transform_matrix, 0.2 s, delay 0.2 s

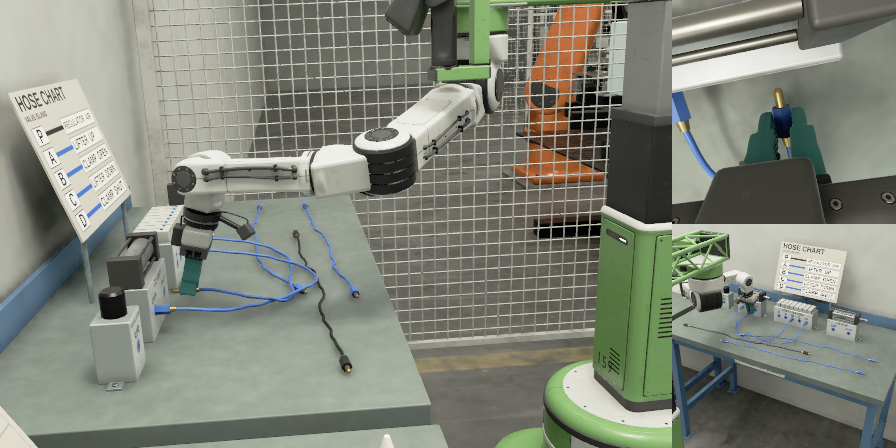R 915 120 53, 26 -2 -97, -7 -100 0, 15. Base. Camera 778 1366 503, -11 -96 -27, -99 13 -4
matrix: 0.964 -0.068 0.257 0.915 -0.065 -0.998 -0.017 0.120 0.257 0.000 -0.966 0.053; gripper: 0.015
base: 0.000 0.000 0.000

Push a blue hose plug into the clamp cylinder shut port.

matrix: 0.964 -0.075 0.257 0.931 -0.074 -0.997 -0.015 0.117 0.257 -0.004 -0.966 0.054; gripper: 0.000
